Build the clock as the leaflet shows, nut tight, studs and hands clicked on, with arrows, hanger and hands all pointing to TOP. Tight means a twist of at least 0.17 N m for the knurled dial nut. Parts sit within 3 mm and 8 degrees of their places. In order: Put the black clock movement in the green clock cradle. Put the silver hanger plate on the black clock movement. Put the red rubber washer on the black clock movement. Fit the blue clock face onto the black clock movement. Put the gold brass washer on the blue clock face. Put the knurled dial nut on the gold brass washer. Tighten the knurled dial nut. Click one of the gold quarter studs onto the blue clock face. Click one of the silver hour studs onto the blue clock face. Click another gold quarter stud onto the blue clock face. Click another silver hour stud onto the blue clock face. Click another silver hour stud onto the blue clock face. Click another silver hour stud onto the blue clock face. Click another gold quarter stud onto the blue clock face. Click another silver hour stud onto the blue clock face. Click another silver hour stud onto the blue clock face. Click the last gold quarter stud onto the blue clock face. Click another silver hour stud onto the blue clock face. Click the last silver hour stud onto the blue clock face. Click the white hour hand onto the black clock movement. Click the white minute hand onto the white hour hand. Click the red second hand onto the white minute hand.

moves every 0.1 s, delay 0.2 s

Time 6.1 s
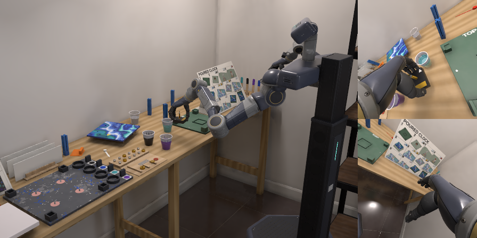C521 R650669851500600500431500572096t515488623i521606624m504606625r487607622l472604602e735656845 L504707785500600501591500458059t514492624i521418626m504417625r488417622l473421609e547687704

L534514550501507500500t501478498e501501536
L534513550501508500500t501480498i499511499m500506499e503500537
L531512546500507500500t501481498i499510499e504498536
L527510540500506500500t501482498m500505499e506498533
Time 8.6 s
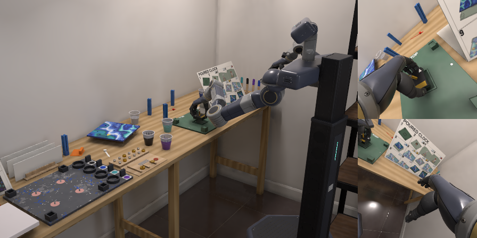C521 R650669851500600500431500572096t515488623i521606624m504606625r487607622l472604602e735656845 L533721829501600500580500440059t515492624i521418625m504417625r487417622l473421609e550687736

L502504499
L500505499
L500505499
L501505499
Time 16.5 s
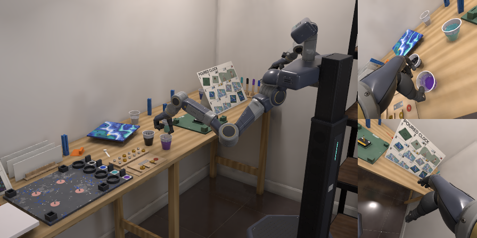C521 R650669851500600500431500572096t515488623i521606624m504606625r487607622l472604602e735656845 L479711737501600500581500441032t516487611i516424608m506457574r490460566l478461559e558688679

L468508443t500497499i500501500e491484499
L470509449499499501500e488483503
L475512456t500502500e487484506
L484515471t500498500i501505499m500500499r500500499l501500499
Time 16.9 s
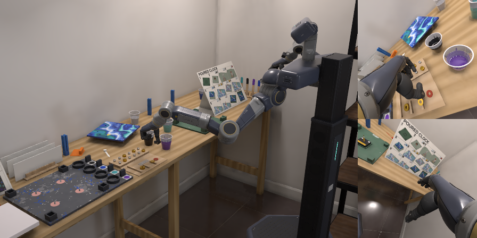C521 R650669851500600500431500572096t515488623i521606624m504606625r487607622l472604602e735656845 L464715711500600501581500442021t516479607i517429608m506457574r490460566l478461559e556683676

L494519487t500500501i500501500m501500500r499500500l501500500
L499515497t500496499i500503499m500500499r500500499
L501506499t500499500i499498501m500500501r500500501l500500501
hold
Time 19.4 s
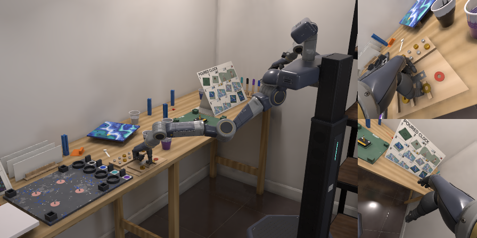C521 R650669851500600500431500572096t515488623i521606624m504606625r487607622l472604602e735656845 L457734698500600501581501441013t517473607i517433607m506457575r490460566l479461560e553684681

Lt500498500i500505500
Lt500497500i500505500
hold
Lt500499499i500502499m500500499
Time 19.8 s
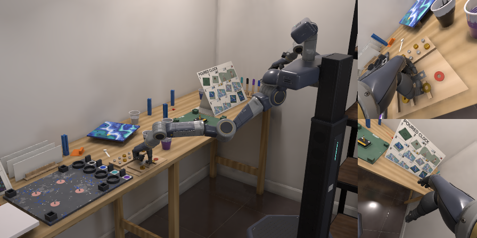C521 R650669851500600500431500572096t515488623i521606624m504606625r487607622l472604602e735656845 L457734698500600501581501441009t517471606i518437607m506457575r490460566l479461560e553684681

Lt501493496i501507496m500500497r500500498l500500498
Lt501488494i502512494r500500497
Lt501487493i502513493m500500497r500500497l501500497
L501499500t502486493i503514493m500500497r500500497
L501496500m500500497r500500497l501499497
L501487500500501500500t501486493m500500497r500500497
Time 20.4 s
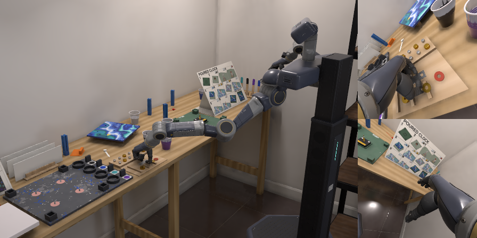C521 R650669851500600500431500572096t515488623i521606624m504606625r487607622l472604602e735656845 L457734698500600501581500441008t517470607i518438608m506457572r490460564l479461558e553684681

L501475499500503500500
L503463502500507500500i501514492m500500497r500499497l500500498
L505454508500511500500e493479495
L510455517500513500500m500500497r500499497l500500498e494481495
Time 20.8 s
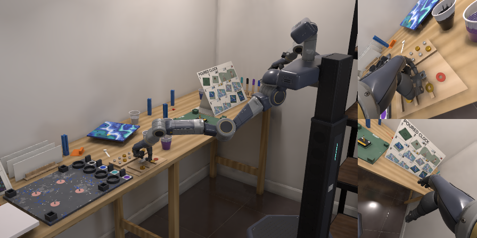C521 R649669851500600500431500572096t515488623i521606624m504606625r487607622l472604602e735656845 L457729698500600500580500439008t518470607i520438608m506457568r490460560l479460555e553682680

L516463528500514500500
L522476537500515500500
L524487543500514500500t501485492m500499498r499499499l500499499
L525495545501514500500
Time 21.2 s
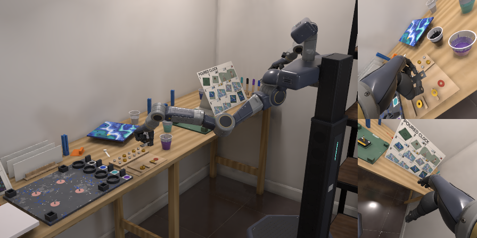C521 R649669851500600500431500572096t515488623i521606624m504606625r487607622l472604602e735656845 L461711706500600500567500425008t518470607i518438608m506457565r490459557l479460552e551675678

L526499546501514499500
L526500546500514499500e499507508
L526500546500514500500e498505509
L526499546501514500500e497506512
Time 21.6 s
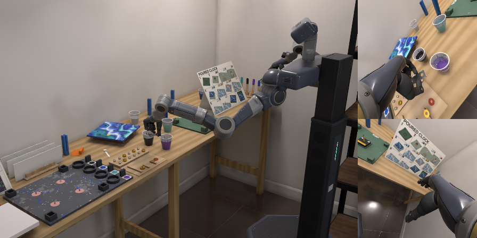C521 R649669851500600500431500572096t515488623i521606624m504606625r487607622l472604602e735656845 L472708725500600500549500413008t518470607i518438608m506456563r490458556l478459551e552680681

L525499546501514500500e495505515
L525500545500514499500e494503517
L526500545500514499500e493502519
L526500546501514500500e493501520
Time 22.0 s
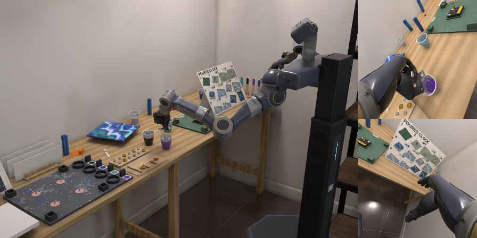C521 R650669851500600500431500572096t515488623i521606624m504606625r487607622l472604602e735656845 L483708746500600500529501404008t518470607i518438608m506456563r490458556l478459551e551683685

L525500545501514500500
L525499545500514500500
L525499545500514500500
L525499546501514500500
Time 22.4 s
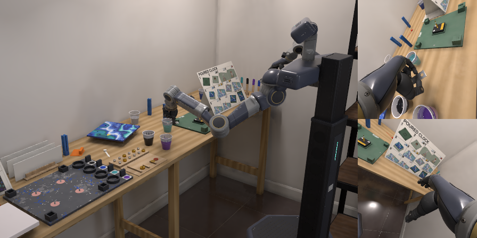C521 R650669851500600500431500572096t515488623i521606624m504606625r487607622l472604602e735656845 L494708767500600501507501400008t518470607i518438608m506456563r490458556l478459551e548683694

L525499545501514500500e493494528
L526499545500514500500e493492530
L526500545500514500500e495493534
L525500545501514500500e497492536
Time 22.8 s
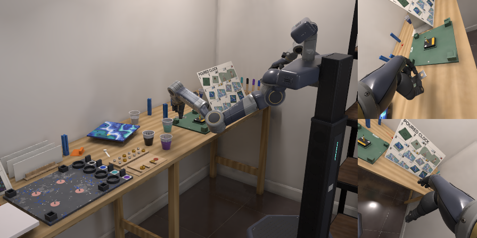C521 R650669851500600500431500572096t515488623i521606624m504606625r487607622l472604602e735656845 L505708787500600501485501401008t518470607i518438608m506456563r490458556l478459551e544682706

L525500545501514500500e499490538
L525499545500514500500
L525499545500514500500
L524500543501513500500
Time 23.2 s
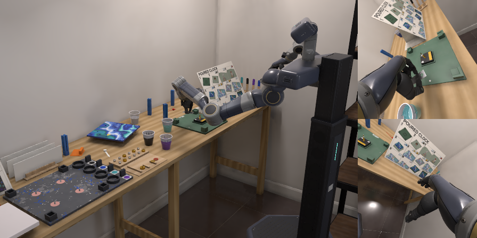C521 R650669851500600500431500572096t515488623i521606624m504606625r487607622l472604602e735656845 L516709808501600500464501407008t518470607i518438608m506456563r490458556l478459551e543678722

L523502540501512500500
L517506530501510501500
L509513515501507501500
L503514503
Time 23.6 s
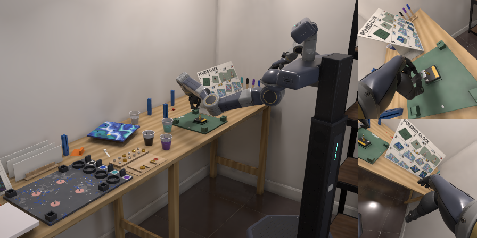C521 R650669851500600500431500572096t515488623i521606624m504606625r487607622l472604602e735656845 L527709828501600500446501416008t518470607i518438608m506456563r490458556l478459551e546672742

L501507499500501500500
hold
hold
hold
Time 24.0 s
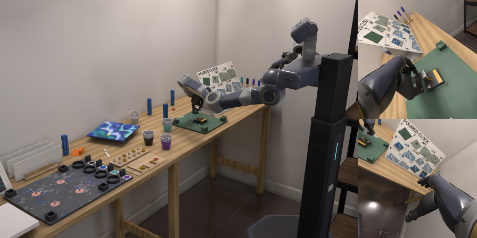C521 R650669851500600500431500572096t515488623i521606624m504606625r487607622l472604602e735656845 L529714832501600500440501420008t518470607i518438608m506456563r490458556l478459551e549672748

hold
hold
L500499497
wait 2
Lt500485491i503514493m500499500r500499499l500499499
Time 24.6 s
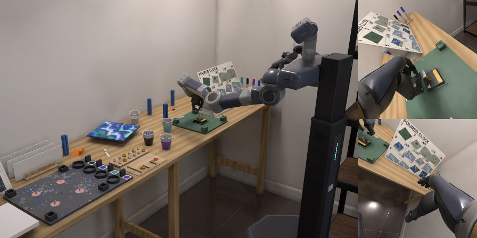C521 R650669851500600500431500572096t515488623i521606624m504606625r487607622l472604602e735656845 L529714832501600500440501420008t518470607i518438608m506456563r490458556l478459551e548672747

hold
hold
hold
hold
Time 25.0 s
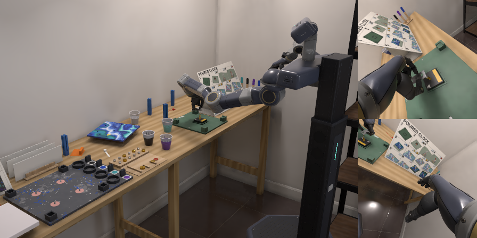C521 R650669851500600500431500572096t515488623i521606624m504606625r487607622l472604602e735656845 L529714832501600500440501420008t517470607i519438609m506455563r490457556l478458551e548672747

hold
hold
L500499499501499500500
L500500498503497503500t501487493i501516490
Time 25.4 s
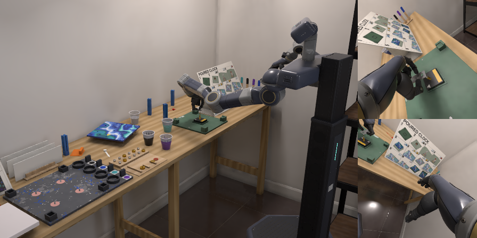C521 R650669851500600500431500572096t515488623i521606624m504606625r487607622l472604602e735656845 L529714832501600500440501420008t517469606i520437609m506455563r490457555l478458551e548672747

L500500496506494505500e494514478
L500500496505495503500
L501501498
L501504499
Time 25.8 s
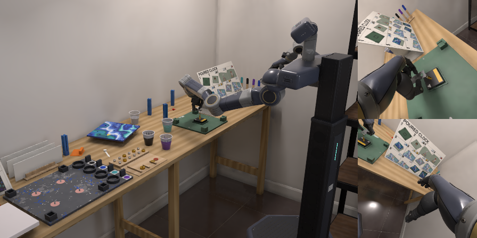C521 R650669851500600500431500572096t515488623i521606624m504606625r487607622l472604602e735656845 L529714832496600505444502417009t517469607i518437609m506455563r490457555l478458551e547675742

L501505500
L500505499
L500505499
L500505498
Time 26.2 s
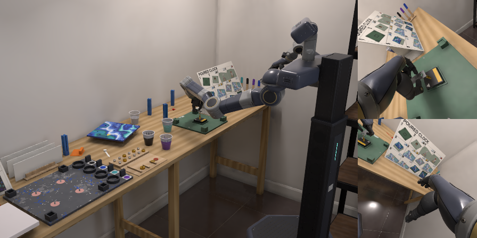C521 R650669851500600500431500572096t515488623i521606624m504606625r487607622l472604602e735656845 L529716831496600506445503416009t517470607i518437609m506455563r490457555l478458550e547677740

L501504499
L501504499
L501505499
L501506499
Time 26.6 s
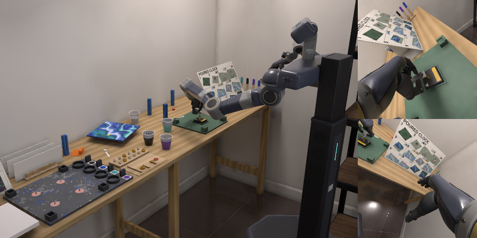C521 R650669851500600500431500572096t515488623i521606624m504606625r487607622l472604602e735656845 L528718831496600506445503416009t517470607i518437609m506455563r490457555l478458550e548678740

L501505499
L500504498
L500505498
L500505499
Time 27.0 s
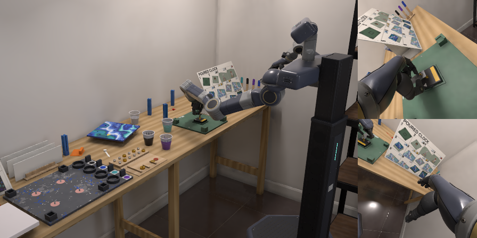C521 R650669851500600500431500572096t515488623i521606624m504606625r487607622l472604602e735656845 L529721831496600506445503416009t517470607i518437609m506455563r490457555l478458550e548679740

L500505499
L501505499
L501505499
L501504499
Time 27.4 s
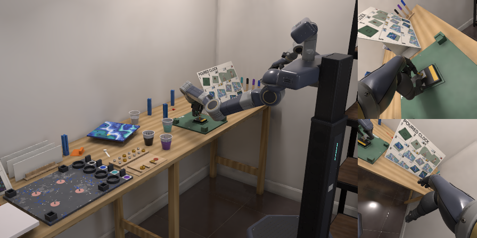C521 R650669851500600500431500572096t515488623i521606624m504606625r487607622l472604602e735656845 L528723831496600506445503416009t517470607i518437609m506455563r490457555l478458550e549680740

L500504499
L500505499
L500505499
L500505499
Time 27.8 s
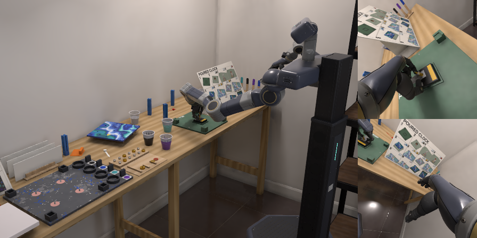C521 R650669851500600500431500572096t515488623i521606624m504606625r487607622l472604602e735656845 L529726831496600506445503416009t517470607i518437609m506455563r490457555l478458550e549681741

L501504498
hold
hold
L500500499t501488495i503513492
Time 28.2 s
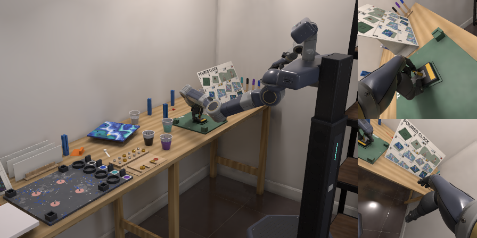C521 R650669851500600500431500572096t515488623i521606624m504606625r487607622l472604602e735656845 L529728831496600506445503416009t517470607i518438609m506455563r490457555l478458550e550682741

Lt500495498i501506497
Lt500501500i499499500
Lt500502500i498498500
Lt500504501i499496500
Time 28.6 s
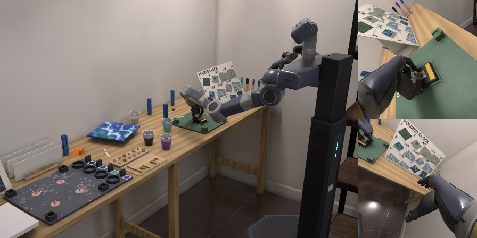C521 R650669851500600500431500572096t515488623i521606624m504606625r487607622l472604602e735656845 L529728831496600506445503416009t517470607i519438608m506455563r490457555l478458550e550682741

Lt500505500i500495500
Lt499508500i499491500m500501504r500501504l500502503
Lt499509500i499494499m500502507l500501503
Lm500502507r500502507l501502506
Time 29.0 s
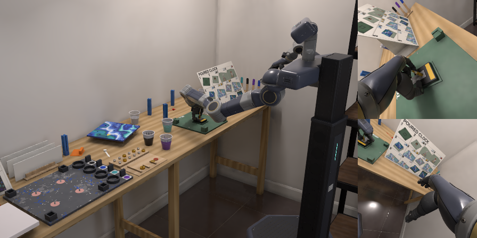C521 R650669851500600500431500572096t515488623i521606624m504606625r487607622l472604602e735656845 L529728831496600506445503416014t517473607i518434608m506455563r490457555l478458550e550682741

Lt500504499m500500506r500501504l501501503
L501499499m500500505
L501488499t500499499r500500502l500500502
L500473498t500496500m500500502
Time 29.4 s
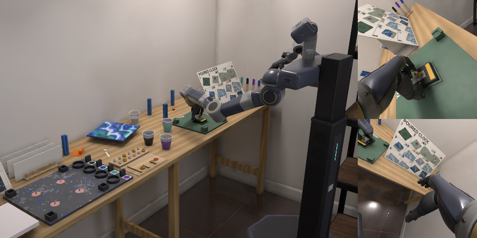C521 R650669851500600500431500572096t515488623i521606624m504606625r487607622l472604602e735656845 L529728831496600506445503416024t516482607i517428607m506457571r490459562l478460556e550682741

L498458494500498500500r500500502e490483494
L496449488500495500500r500500502l501500502e487481488
L487461470500491500500e488493474
L479483452499489499500e492506459
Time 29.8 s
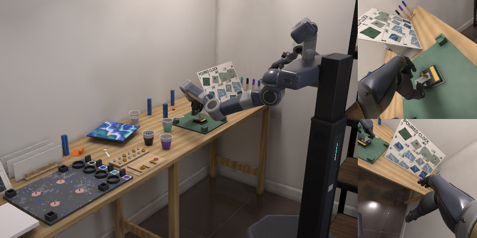C521 R650669851500600500431500572096t515488623i521606624m504606625r487607622l472604602e735656845 L528717831496600506446503416022t516479606i517428607m506457574r490459564l478460558e547678739

L474498442499488499500e496512453
L473502440499488499500e500513454
L474503441499488499500e503512456
L474502442499487499500e505509459
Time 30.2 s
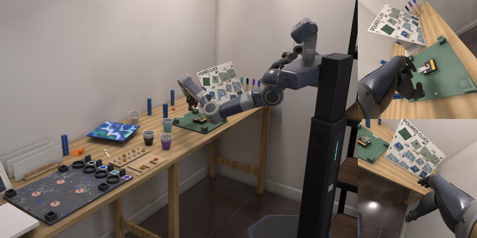C521 R650669851500600500431500572096t515488623i521606624m504606625r487607622l472604602e735656845 L520707812495600505460502408021t516478606i517428607m506457574r490459566l479461559e543679723

L474502442499488499500e507507463
L474502441499488499500e509506466
L474502441499488499500e510505468
L474503442499488499500e510503471
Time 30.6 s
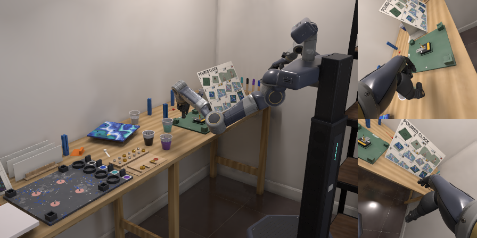C521 R650669851500600500431500572096t515488623i521606624m504606625r487607622l472604602e735656845 L508709786496600503479502402021t516478606i517428607m506457574r490459566l479461559e546684703

L474503442499488499500e509500474
L474502442499488499500e509498476
L474502442500488499500e507497479
L474502441500487499500e506495481
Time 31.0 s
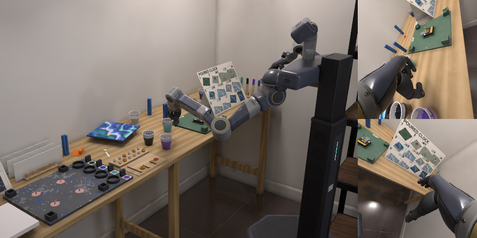C521 R650669851500600500431500572096t515488623i521606624m504606625r487607622l472604602e735656845 L496710760497600502498502400021t516478606i517428607m506457574r490459566l479461559e550686690

L474502441499487499500e504492483
L474502442499488499500e502489486
L475502442499488500500
L475503443499488500500
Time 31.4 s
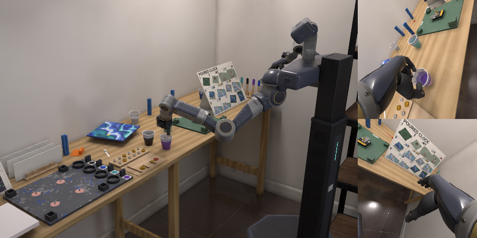C521 R650669851500600500431500572096t515488623i521606624m504606625r487607622l472604602e735656845 L484711734499600501517501401021t516478606i517428607m506457574r490459566l479461559e553684681

L480512454500489499500
L486523468500491499500
L492527482499494500500
L498523494499496501500
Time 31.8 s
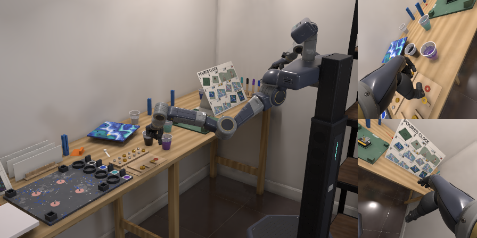C521 R650669851500600500431500572096t515488623i521606624m504606625r487607622l472604602e735656845 L473714710500600501535501406021t516478606i517428607m506457574r490459566l479461559e553679677

L501513500
L502504500
hold
L501499500
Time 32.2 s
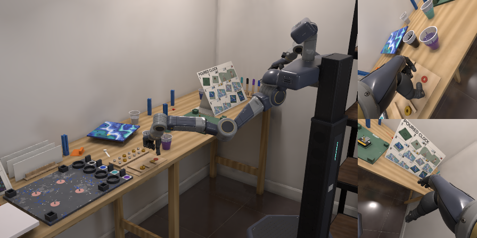C521 R649669851500600500431500572096t515488623i521606624m504606625r487607622l472604602e735656845 L471724705500600500541500409021t516478606i517428607m506457574r490459566l479461559e554682678

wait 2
L501499501
hold
L501498501
hold
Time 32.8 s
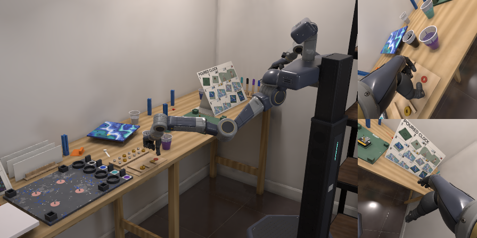C521 R649669851500600500431500572096t515488623i521606624m504606625r487607622l472604602e735656845 L471724706500600500541500409021t516478606i517428607m506457574r490459566l479461559e554682678

hold
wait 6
L502512499
L502523499
L501524500e501504503
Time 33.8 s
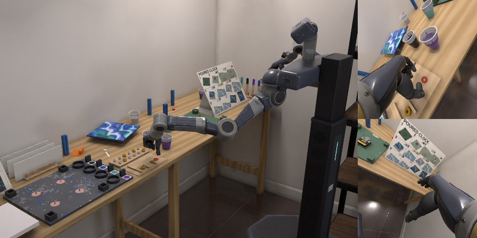C521 R649669851500600500431500572096t515488623i521606624m504606625r487607622l472604602e735656845 L471724706500600500541500409021t516478606i517428607m506457574r490459566l479461559e554682678

L501518500
L501509500
hold
L502500499i500500501
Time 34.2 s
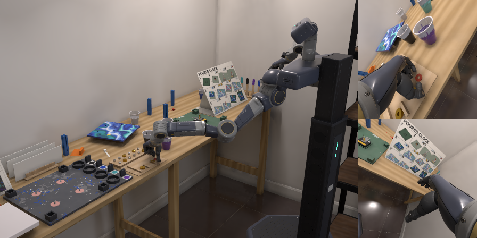C521 R649669851500600500431500572096t515488623i521606624m504606625r487607622l472604602e735656845 L471734706500600500541500409021t516478606i517428607m506457574r490459566l479461559e555684679

hold
Lt501497500i501504501
Lt501496500
Lt501496500i501505500
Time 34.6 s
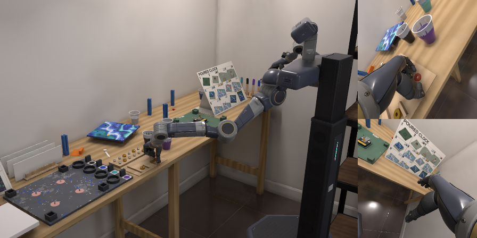C521 R650669851500600500431500572096t515488623i521606624m504606625r487607622l472604602e735656845 L471734706500600500541500409020t516478606i517428607m506457574r490459566l479461559e555684679

Lt500497500i500505500
Lt500498500i500505500
Lt500498500i500505500
Lt500498500i500505500
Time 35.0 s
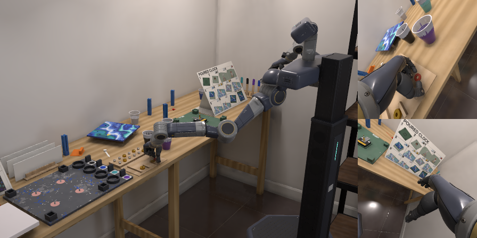C521 R650669851500600500431500572096t515488623i521606624m504606625r487607622l472604602e735656845 L471734706500600500541500409014t517474606i518433608m506457574r490459566l479461559e555684679

Lt500497500i500505500
Lt500497500i500505500
Lt500501500i500501500
Lt500498499i500503499m500500499r500500499l500500499
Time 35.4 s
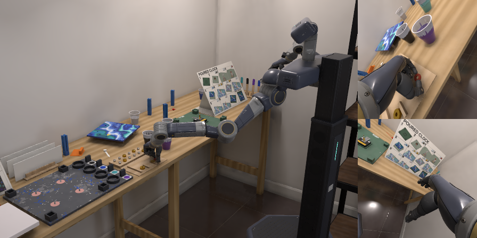C521 R650669851500600500431500572096t515488623i521606624m504606625r487607622l472604602e735656845 L471734706500600500541500409009t517471607i518438608m506457574r490459566l479461559e555684679

Lt501497498i501503498m500500497r500500497l500500497
Lt501496498i501504498
L501498500m500500497r500500497l501500497
L501493500m500500497r500500497
L500480500m500500497l500499498
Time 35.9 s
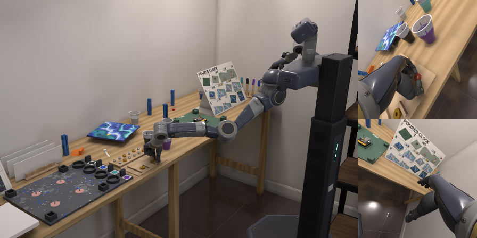C521 R650669851500600500431500572096t515488623i521606624m504606625r487607622l472604602e735656845 L471734706500600500541500409008t518470606i518437608m506457571r490459563l479460557e555684679

L501466501m500500497r500500497l500500498
L505453509
L511447520m500500497r500499498l500499498
L519458536e502499495
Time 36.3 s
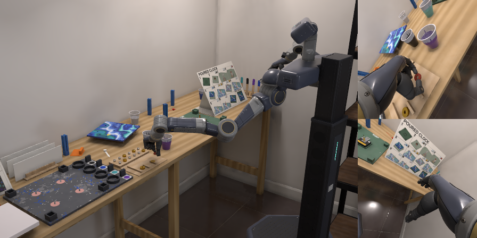C521 R649669851500600500431500572096t515488623i521606624m504606625r487607622l472604602e735656845 L471724706500600500541500409008t518470606i518437608m506457568r490460560l479460554e555682678

L526476549e504507499
L529491556t499497498m500499499r500499499e504514505
L530498559e503516510
L530502560e501515514
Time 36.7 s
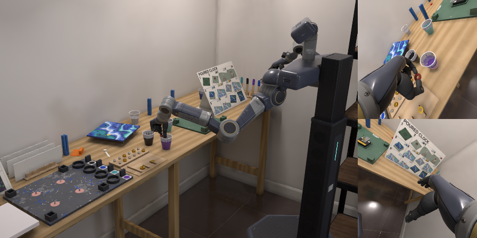C521 R650669851500600500431500572096t515488623i521606624m504606625r487607622l472604602e735656845 L480708724499600500541500409008t518470606i518437608m506457565r490459558l478459552e556682676

L530502559e498512516
L530502558e496509518
L530502559e494507521
L530502559e492504523
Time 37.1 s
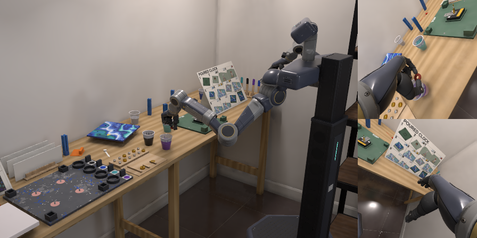C521 R650669851500600500431500572096t515488623i521606624m504606625r487607622l472604602e735656845 L493709750500600500541500409009t518470606i518437608m506456564r490458557l478459552e557689681

L530502558e490503526
L530501558e489501529
L530501558e489498533
L530502558e489496536
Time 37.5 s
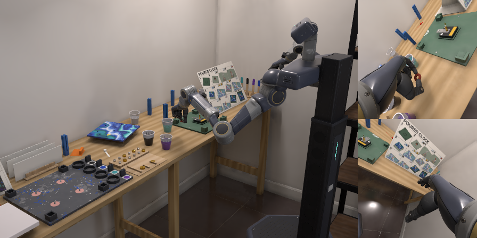C521 R650669851500600500431500572096t515488623i521606624m504606625r487607622l472604602e735656845 L506711777500600500541500409009t518470606i518437608m506456564r490458557l478459552e553691691

L530502558e490495539
L530502558e492494542
L529501557e495492544
L526501551e498493541
